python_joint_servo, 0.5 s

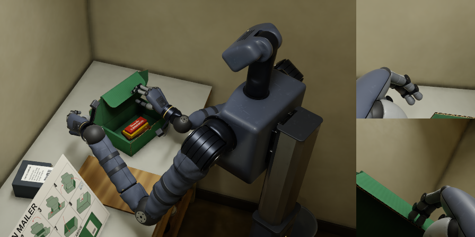R joints 28 21 -68 101 -72 -65 95, 575 -23 179, 93 4 -36, 36 1 93, 27, tips 15 27 125, 23 71 125, 6 68 123, -10 40 66, -21 39 59. L joints 17 20 -1 106 37 -58 56, 626 205 196, 40 -75 -53, -89 -47 0, 36, tips 15 -21 124, 23 -72 126, 6 -73 125, -10 -40 66, -21 -39 60. Torso joints 779. Base. Camera -499 1075 1486, 45 -58 -68, -76 -64 4
right.servo_j([0.491, 0.371, -1.186, 1.767, -1.260, -1.131, 1.653])
right.gripper.move(0.027)
right.move_thumb(0.015, 0.027, 0.125)
right.move_index(0.023, 0.071, 0.125)
right.move_middle(0.006, 0.068, 0.123)
right.move_ring(-0.010, 0.040, 0.066)
right.move_little(-0.021, 0.039, 0.059)
left.servo_j([0.303, 0.343, -0.015, 1.849, 0.643, -1.019, 0.977])
left.gripper.move(0.036)
left.move_thumb(0.015, -0.021, 0.124)
left.move_index(0.023, -0.072, 0.126)
left.move_middle(0.006, -0.073, 0.125)
left.move_ring(-0.010, -0.040, 0.066)
left.move_little(-0.021, -0.039, 0.060)
torso.move(0.779)
base.move(0.000, 0.000, 0.000)

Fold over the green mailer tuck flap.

right.servo_j([0.475, 0.492, -1.039, 2.122, -0.764, -1.138, 1.339])
right.gripper.move(0.039)
right.move_thumb(0.015, 0.020, 0.125)
right.move_index(0.023, 0.075, 0.125)
right.move_middle(0.006, 0.072, 0.123)
right.move_little(-0.022, 0.039, 0.059)
left.servo_j([0.304, 0.341, -0.017, 1.847, 0.640, -1.019, 0.977])
left.gripper.move(0.037)
left.move_thumb(0.015, -0.020, 0.125)
left.move_middle(0.006, -0.073, 0.126)
